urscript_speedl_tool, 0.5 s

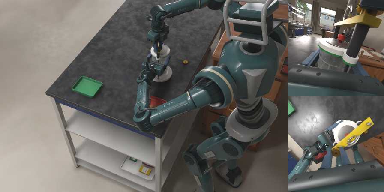R 42 1161 1315, 0 100 0, 67 0 74, 24. L 56 1267 1375, 42 -2 91, 91 0 -42, 89. Base. Camera 1415, -2 76 65, 100 3 0

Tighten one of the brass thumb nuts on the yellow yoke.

speedl(in_tool([0.000, 0.000, 0.000, 0.00, 0.01, 2.24]), a=5) # right
rq_move(218) # right
speedl(in_tool([0.000, 0.000, 0.000, 0.00, 0.00, 0.00]), a=5) # left
rq_move(70) # left
set_base([0.000, 0.000, 0.000])
